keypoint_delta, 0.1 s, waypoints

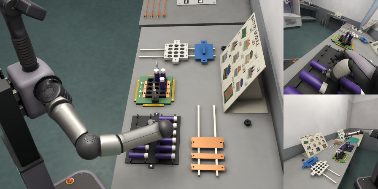R -103 1213 1093, -49 87 6, 10 -1 99, 14, tips 13 21 104, 13 58 106, 5 36 62, -8 34 55. Base. Camera 1263, -6 67 74, 100 9 0

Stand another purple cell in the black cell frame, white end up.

R501507500500499495501499504t500497500i500503499m500500500r500500500 B500499500
